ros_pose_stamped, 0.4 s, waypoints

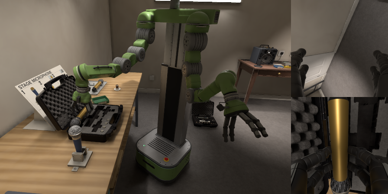R 688 -140 88, 7 -17 -98, -57 80 -18, 26, tips 18 -20 146, 18 21 146, -18 21 146, -18 -20 146. L 408 612 173, 45 56 -70, -28 -65 -70, 126, tips 18 74 147, 18 -74 147, -18 -74 147, -18 74 147. Base. Camera 1061 648 590, -69 -58 -44, -66 76 3
right_pose: {position: {x: 0.6881, y: -0.1403, z: 0.0881}, orientation: {x: -0.303, y: 0.949, z: -0.092, w: 0.010}}
right_gripper: {position: 0.0258}
right_thumb: {thumb_x: 0.0185, thumb_y: -0.0203, thumb_z: 0.1460}
right_index: {index_x: 0.0184, index_y: 0.0215, index_z: 0.1460}
right_middle: {middle_x: -0.0184, middle_y: 0.0215, middle_z: 0.1464}
right_ring: {ring_x: -0.0184, ring_y: -0.0203, ring_z: 0.1457}
left_pose: {position: {x: 0.4078, y: 0.6121, z: 0.1732}, orientation: {x: -0.894, y: 0.223, z: -0.162, w: 0.354}}
left_gripper: {position: 0.1261}
left_thumb: {thumb_x: 0.0184, thumb_y: 0.0740, thumb_z: 0.1466}
left_index: {index_x: 0.0184, index_y: -0.0741, index_z: 0.1465}
left_middle: {middle_x: -0.0184, middle_y: -0.0741, middle_z: 0.1465}
left_ring: {ring_x: -0.0184, ring_y: 0.0741, ring_z: 0.1465}
base: {forward: 0.0000, left: 0.0000, turn_left: 0.000}

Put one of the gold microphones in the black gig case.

right_pose: {position: {x: 0.6898, y: -0.1393, z: 0.0719}, orientation: {x: -0.301, y: 0.949, z: -0.089, w: 0.011}}
right_gripper: {position: 0.0111}
right_thumb: {thumb_x: 0.0184, thumb_y: 0.0046, thumb_z: 0.1350}
right_index: {index_x: 0.0184, index_y: -0.0134, index_z: 0.1282}
right_middle: {middle_x: -0.0184, middle_y: -0.0154, middle_z: 0.1269}
right_ring: {ring_x: -0.0184, ring_y: 0.0125, ring_z: 0.1298}
left_pose: {position: {x: 0.4077, y: 0.6121, z: 0.1734}, orientation: {x: -0.894, y: 0.223, z: -0.161, w: 0.354}}
base: {forward: -0.0001, left: -0.0001, turn_left: 0.000}
